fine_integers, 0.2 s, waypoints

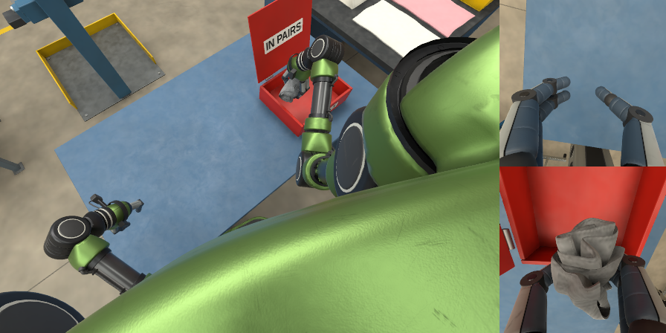R 516 -449 138, 0 1 -100, -94 -35 0, 19, tips 0 -18 145, 12 18 147, -12 18 147. L 359 271 102, 17 6 -98, 32 -95 0, 37, tips 0 28 145, 12 -26 146, -12 -26 146. Base. Camera 81 -27 852, 31 -16 -94, -47 -88 0
51585,-44908,13798,-25753,17932,109,1916,0,-1839,14548,1152,1824,14701,-1152,1751,14693,35853,27059,10200,-30586,-5082,-2751,3668,0,2762,14543,1152,-2649,14640,-1151,-2582,14629,0,0,0

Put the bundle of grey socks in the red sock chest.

53096,-51097,11419,-24400,19845,-42,1653,0,-1709,14573,1152,1704,14668,-1151,1612,14657,35852,27060,10198,-30591,-5084,-2744,3633,0,2774,14546,1152,-2658,14621,-1152,-2572,14635,-8,-4,0
